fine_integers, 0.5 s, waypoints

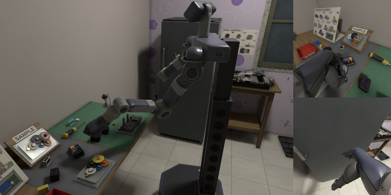R 180 -765 136, 40 -36 -84, -67 -75 0, 96, tips 15 -12 123, 21 106 124, 4 106 125, -13 107 122, -28 104 102. L 582 406 115, 40 -31 -86, -61 -79 0, 5, tips 18 -32 106, 18 -60 108, 7 -44 67, -10 -42 59, -22 -41 54. Base. Camera 130 1273 733, 16 -90 -40, -98 -18 1
18013,-76509,13596,26535,-10137,7693,9600,1495,-1207,12305,2110,10567,12423,396,10634,12532,-1254,10670,12162,-2814,10437,10222,58230,40617,11487,27221,-9329,7437,510,1797,-3157,10616,1810,-5958,10801,680,-4377,6713,-1018,-4161,5939,-2184,-4056,5393,0,0,0

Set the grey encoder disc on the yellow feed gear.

18024,-76522,13582,26533,-10136,7703,9600,1492,-1200,12307,2113,10562,12425,393,10631,12533,-1256,10666,12164,-2815,10434,10224,52427,49171,10561,29116,-4925,7839,263,1784,-3317,10545,1833,-5654,10679,680,-4377,6813,-1018,-4159,6039,-2121,-4046,5459,-4,3,0
